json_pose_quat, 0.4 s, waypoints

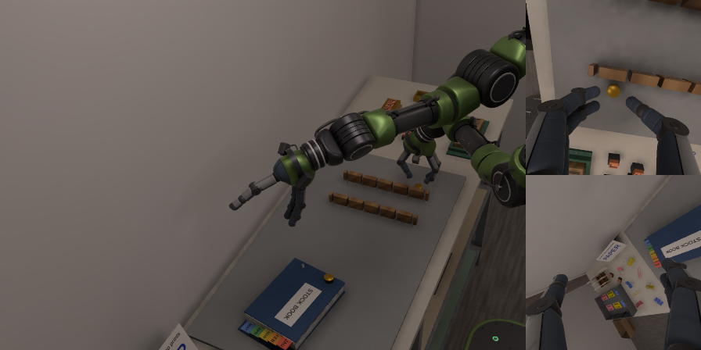R 610 484 385, 47 42 -78, -47 -62 -62, 126, tips 0 -75 145, 12 74 147, -12 74 146. L 452 -117 64, -3 0 -100, 100 6 -3, 35, tips 0 26 145, 12 -26 146, -12 -26 146. Base. Camera 97 1275 1243, 42 -65 -63, -88 -47 -10
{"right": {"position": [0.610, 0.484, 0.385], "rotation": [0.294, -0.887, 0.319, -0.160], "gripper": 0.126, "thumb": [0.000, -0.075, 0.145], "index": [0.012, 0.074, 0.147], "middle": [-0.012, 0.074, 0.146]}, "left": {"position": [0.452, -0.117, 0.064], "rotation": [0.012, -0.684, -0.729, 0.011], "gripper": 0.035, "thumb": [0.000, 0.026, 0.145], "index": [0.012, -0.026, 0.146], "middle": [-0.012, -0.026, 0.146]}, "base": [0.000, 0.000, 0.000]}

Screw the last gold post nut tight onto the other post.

{"right": {"position": [0.609, 0.484, 0.385], "index": [0.012, 0.074, 0.146], "middle": [-0.012, 0.074, 0.147]}, "left": {"position": [0.452, -0.119, 0.024], "rotation": [0.008, -0.687, -0.726, 0.010], "gripper": 0.031, "index": [0.012, -0.024, 0.146], "middle": [-0.012, -0.025, 0.147]}}
